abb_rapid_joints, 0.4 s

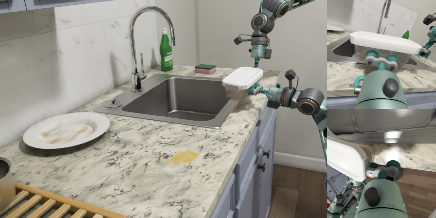R joints 124 33 56 101 50 -30 152, 554 -155 1006, 5 34 -94, 20 -92 -32, 40. L joints 25 2 111 114 -68 31 -16, 536 -33 984, 98 -17 8, -17 -99 1, 0. Torso joints 647. Camera 333 1026 1340, 44 -82 -37, -89 -45 -7
T_ROB_R: MoveAbsJ [124.3,32.9,56.4,100.5,49.7,-30.1,152.4], vmax, fine, tool0;
T_ROB_R: g_MoveTo 40.0;
T_ROB_L: MoveAbsJ [25.0,2.2,111.3,113.9,-67.7,30.5,-16.3], vmax, fine, tool0;
T_ROB_L: g_MoveTo 0.0;
Set_torso [647.2];

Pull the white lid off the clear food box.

T_ROB_R: MoveAbsJ [128.8,17.4,54.9,93.4,58.0,-35.2,151.5], vmax, fine, tool0;
T_ROB_L: MoveAbsJ [23.5,4.4,109.9,112.8,-68.1,27.6,-14.4], vmax, fine, tool0;
